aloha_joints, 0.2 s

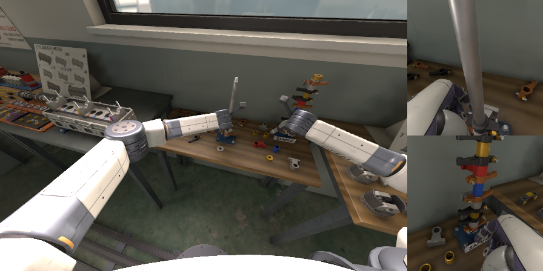R joints 50 68 -56 113 30 -82 124, 581 -401 133, 47 17 -86, 34 -94 0, 40, tips 15 9 124, 15 85 126, 6 43 74, -10 40 66, -22 39 60. L joints 77 -3 -93 66 36 -61 115, 662 -170 89, 17 -47 -87, -94 -34 0, 25, tips 15 -19 124, 15 -74 125, 7 -43 74, -10 -41 64, -22 -39 58. Torso joints 591. Base. Head -4 46. Camera 130 -6 583, 69 -5 -72, -7 -100 0
[1.350, -0.046, -1.628, 1.158, 0.628, -1.065, 2.005, 0.26, 0.015, -0.019, 0.124, 0.015, -0.074, 0.125, 0.007, -0.043, 0.074, -0.010, -0.041, 0.064, -0.022, -0.039, 0.058, 0.877, 1.189, -0.986, 1.979, 0.527, -1.429, 2.161, 0.42, 0.015, 0.009, 0.124, 0.015, 0.085, 0.126, 0.006, 0.043, 0.074, -0.010, 0.040, 0.066, -0.022, 0.039, 0.060, 0.591, 0.000, 0.000, 0.000, -0.068, 0.803]

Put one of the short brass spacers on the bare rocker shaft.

[1.374, 0.009, -1.607, 1.246, 0.642, -1.106, 2.002, 0.25, 0.015, -0.019, 0.124, 0.015, -0.075, 0.125, 0.007, -0.043, 0.073, -0.010, -0.041, 0.065, -0.022, -0.039, 0.059, 0.890, 1.058, -1.007, 1.882, 0.456, -1.490, 2.194, 0.26, 0.015, 0.020, 0.124, 0.015, 0.075, 0.126, 0.006, 0.043, 0.074, -0.010, 0.040, 0.066, -0.021, 0.039, 0.060, 0.591, 0.000, 0.000, 0.000, -0.066, 0.802]
